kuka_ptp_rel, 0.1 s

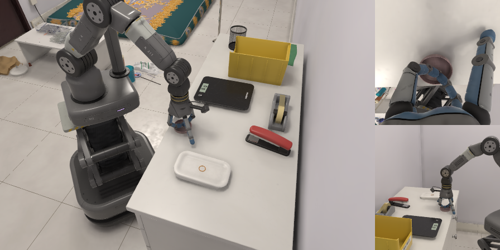R joints -38 35 97 0 47 131, 345 258 10, 2 1 -100, -4 -100 -2, 0, tips 0 -6 110, 91 0 113, 0 7 110, -86 0 116. Torso joints 38. Camera 953 -4 683, -64 30 -71, 44 90 -2

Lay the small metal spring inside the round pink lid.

GRIP(2.4)
SET_thumb({thumb_x 0.0, thumb_y -1.9, thumb_z 0.3})
SET_middle({middle_x 0.0, middle_y 2.0, middle_z 0.1})
